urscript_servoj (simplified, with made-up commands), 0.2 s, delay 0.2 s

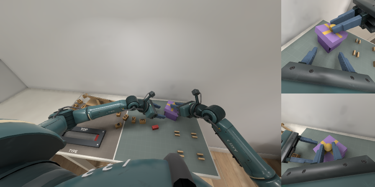R joints 29 29 -37 107 -136 54 2, 535 -53 914, 58 60 -55, 69 -72 -6, 25. L joints 42 38 -63 103 -121 37 -7, 498 18 870, 42 -71 -57, -86 -51 0, 70. Torso joints 397. Base. Camera 110 26 1334, 72 23 -65, 30 -95 0
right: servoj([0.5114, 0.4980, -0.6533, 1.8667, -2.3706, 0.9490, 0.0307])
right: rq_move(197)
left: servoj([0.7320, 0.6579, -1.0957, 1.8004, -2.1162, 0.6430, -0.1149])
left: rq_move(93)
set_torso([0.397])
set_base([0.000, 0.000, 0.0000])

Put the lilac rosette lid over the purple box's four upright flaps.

right: servoj([0.5061, 0.5042, -0.6733, 1.8740, -2.4231, 0.9493, 0.0154])
right: rq_move(207)
left: servoj([0.7328, 0.6572, -1.0962, 1.7989, -2.1151, 0.6430, -0.1161])
set_base([0.000, 0.000, 0.0001])
